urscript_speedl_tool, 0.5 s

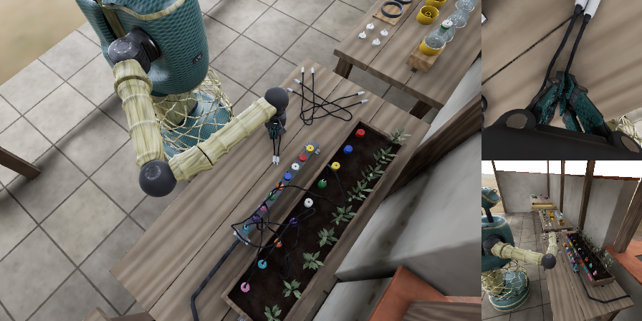R 80 1083 611, 0 100 0, -100 0 -3, 5. Camera 1100, -5 91 41, 100 5 0

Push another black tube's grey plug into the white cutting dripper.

speedl(in_tool([-0.001, 0.007, -0.028, 0.00, 0.00, 0.07]), a=5)
rq_move(254)
